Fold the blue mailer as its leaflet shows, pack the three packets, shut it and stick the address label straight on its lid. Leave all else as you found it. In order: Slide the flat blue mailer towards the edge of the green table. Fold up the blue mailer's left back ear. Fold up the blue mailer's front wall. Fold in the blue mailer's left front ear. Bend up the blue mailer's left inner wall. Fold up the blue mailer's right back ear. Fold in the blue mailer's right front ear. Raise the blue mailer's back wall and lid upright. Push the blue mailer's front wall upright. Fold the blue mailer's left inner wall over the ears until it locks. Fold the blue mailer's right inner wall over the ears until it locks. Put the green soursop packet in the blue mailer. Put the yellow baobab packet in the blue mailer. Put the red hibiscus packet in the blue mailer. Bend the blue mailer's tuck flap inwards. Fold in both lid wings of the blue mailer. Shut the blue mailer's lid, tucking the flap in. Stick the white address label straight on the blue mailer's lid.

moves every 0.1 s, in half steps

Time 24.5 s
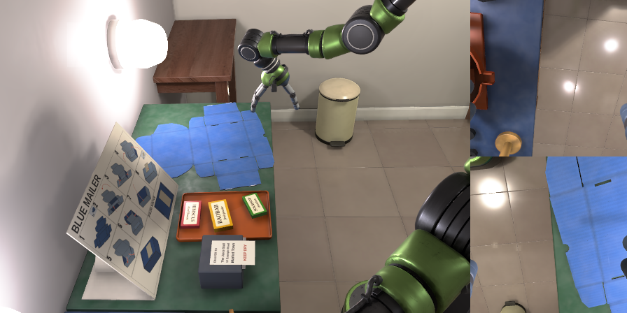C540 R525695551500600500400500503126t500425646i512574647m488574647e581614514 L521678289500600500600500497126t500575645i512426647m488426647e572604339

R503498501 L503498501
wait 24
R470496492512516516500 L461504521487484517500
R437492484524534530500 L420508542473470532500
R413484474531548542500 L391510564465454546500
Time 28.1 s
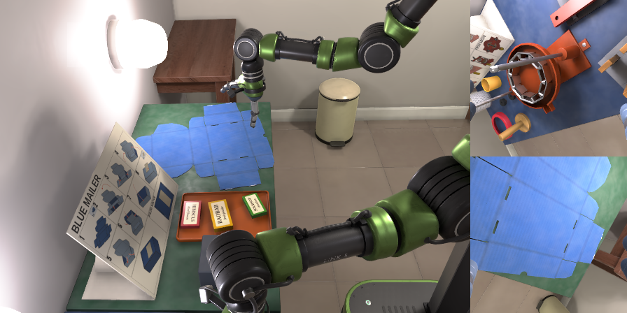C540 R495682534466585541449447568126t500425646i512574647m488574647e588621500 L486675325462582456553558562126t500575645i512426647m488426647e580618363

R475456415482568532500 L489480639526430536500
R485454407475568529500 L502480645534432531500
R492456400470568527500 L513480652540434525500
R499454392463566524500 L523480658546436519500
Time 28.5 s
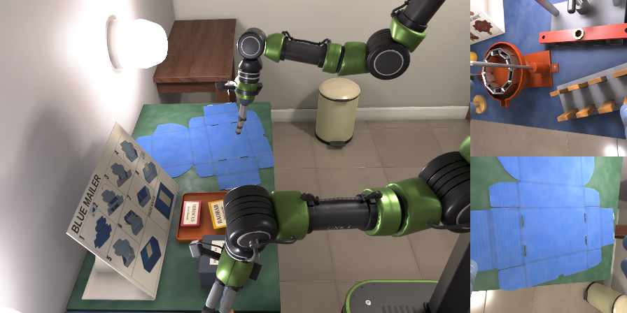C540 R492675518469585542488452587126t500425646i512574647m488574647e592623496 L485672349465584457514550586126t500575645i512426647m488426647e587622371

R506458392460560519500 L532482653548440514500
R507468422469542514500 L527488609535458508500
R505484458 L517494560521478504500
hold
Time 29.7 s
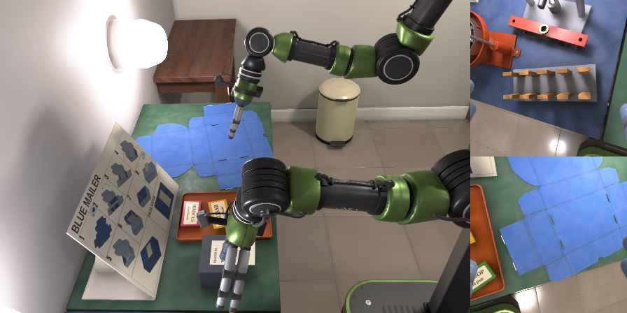C540 R492670506472589535513467594126t500425646i512574647m488574647e596625493 L489670367470589467492532594126t500575645i512426647m488426647e593625376

hold
hold
L504498500
B500496500
B501490501
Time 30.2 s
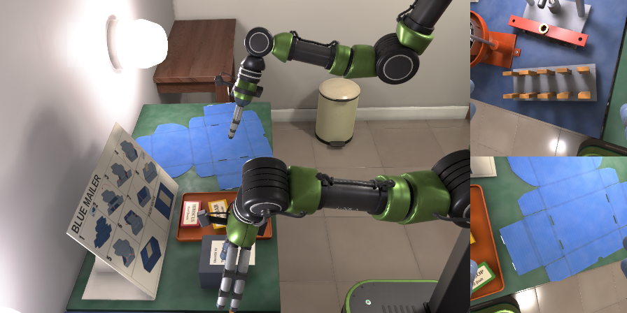C540 R492670506472589535513467594126t500425646i512574647m488574647e596625493 L490670367470589467492532594126t500575645i512426647m488426647e594625376

B502483502
B503476502
B503468503
B504461503
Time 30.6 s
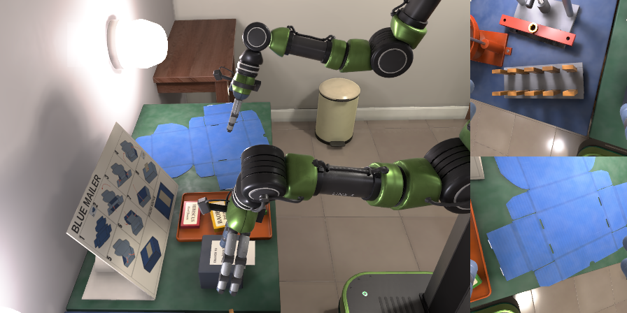C540 R491670516471589535512467594126t500425646i512574647m488574647e595625502 L489670377470589466491532594126t500575645i512426647m488426647e593625385

B505455504
B506450504
B506445505
B506440506
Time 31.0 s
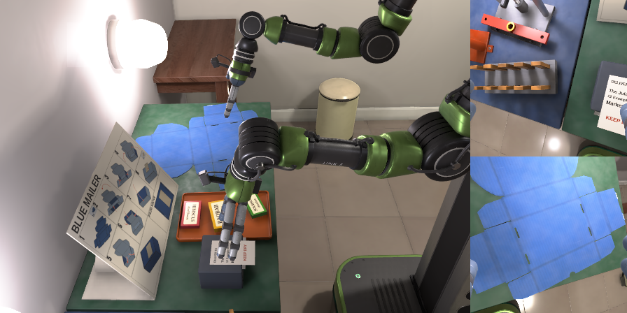C540 R488670535471589534511467594126t500425646i512574647m488574647e592625522 L488670397471589466490532594126t500575645i512426647m488426647e592625405

L501498502 B507436506
B507433506
B508431506
B508429507
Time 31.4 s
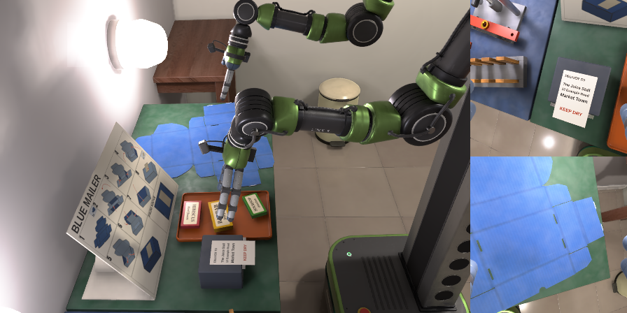C540 R484670561470589534509467594126t500425646i512574647m488574647e589625548 L486670422471589465488532594126t500575645i512426647m488426647e590625431

B508428507
B507428506
B507428506
B508430506
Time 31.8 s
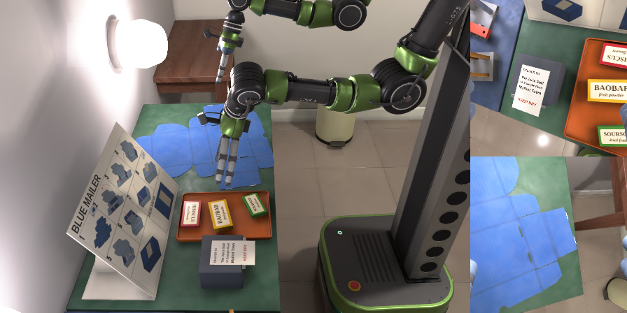C540 R479670588470589533507467594126t500425646i512574647m488574647e584625577 L484670449472589465486533594126t500575645i512426647m488426647e588625460

B508432507
B507435506
B506438506
B506443505
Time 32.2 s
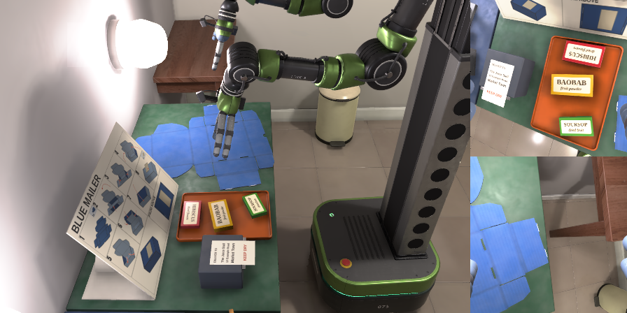C540 R474671612469589532506468594126t500425646i512574647m488574647e579625603 L482670473473589464485533593126t500575645i512426647m488426647e585625486

B506448505
B505453504
B504459503
B504466503
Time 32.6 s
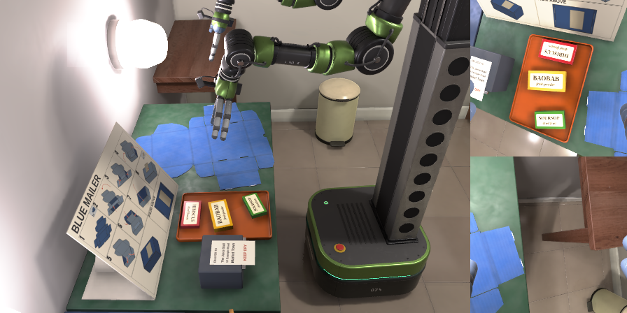C540 R471671629469589532505468595126t500425646i512574647m488574647e576625622 L480670490473589464484533593126t500575645i512426647m488426647e583625506

B503473503
B502480502
B501487501
B501494500
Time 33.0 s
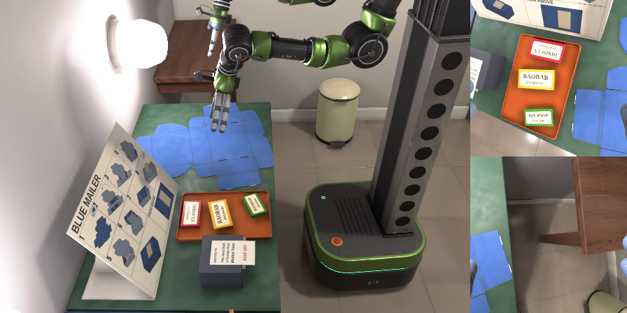C540 R469671635468589532504468595126t500425646i512574647m488574647e574625631 L479670497473589464483533593126t500575645i512426647m488426647e582625514

hold
hold
hold
hold
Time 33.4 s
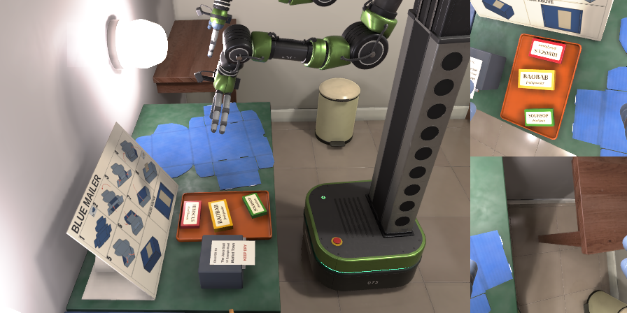C540 R469670635468589532504467594126t500425646i512574647m488574647e574625631 L479670496473589464483532593126t500575645i512426647m488426647e582625515

hold
hold
R503500501 L503500501
R502508499e497508499 L502508499e497508499
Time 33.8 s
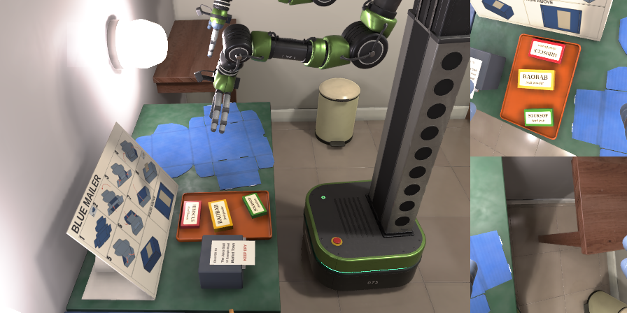C540 R469671635468589532504467594126t500425646i512574647m488574647e574625631 L479670497473589464483533593126t500575645i512426647m488426647e582625515

R502520499e497522499 L502522499e497522499
R502536499e496538500 L502536499e497538499
R503550501e497548499 L503550501e497548499
R503562501e498552501 L503562501e497552499
